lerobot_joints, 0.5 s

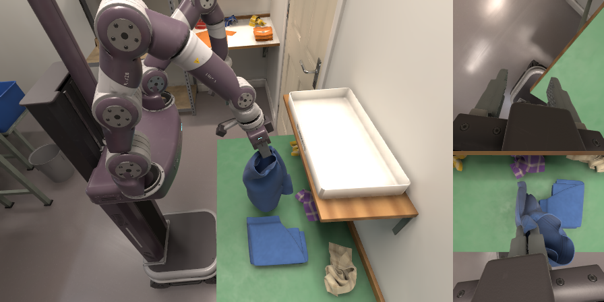R joints -10 12 1 128 -9 22 9, 427 -136 1098, 31 0 -95, 14 -99 5, 7. L joints 29 45 -5 133 -50 -1 44, 353 349 915, 10 5 -99, 40 -92 0, 59. Torso joints 770. Base. Camera 319 -636 1653, -1 68 -73, 100 -6 -7
{"right_j1.pos": -10.1, "right_j2.pos": 11.6, "right_j3.pos": 0.8, "right_j4.pos": 127.8, "right_j5.pos": -8.7, "right_j6.pos": 22.0, "right_j7.pos": 9.2, "right_grip.pos": 7, "left_j1.pos": 29.0, "left_j2.pos": 45.3, "left_j3.pos": -4.6, "left_j4.pos": 133.1, "left_j5.pos": -49.7, "left_j6.pos": -0.7, "left_j7.pos": 44.0, "left_grip.pos": 63, "t1.pos": 770.2, "forward.pos": 0.0, "left.pos": 0.0, "turn_left.pos": 0.0}

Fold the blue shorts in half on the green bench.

{"right_j1.pos": -14.1, "right_j2.pos": 10.9, "right_j3.pos": 0.7, "right_j4.pos": 128.1, "right_j5.pos": -8.6, "right_j6.pos": 21.0, "right_j7.pos": -4.0, "right_grip.pos": 5, "left_j1.pos": 29.0, "left_j2.pos": 45.2, "left_j3.pos": -4.5, "left_j4.pos": 133.1, "left_j5.pos": -49.7, "left_j6.pos": -0.7, "left_j7.pos": 44.0, "left_grip.pos": 63, "t1.pos": 770.2, "forward.pos": 0.0, "left.pos": 0.0, "turn_left.pos": 0.0}
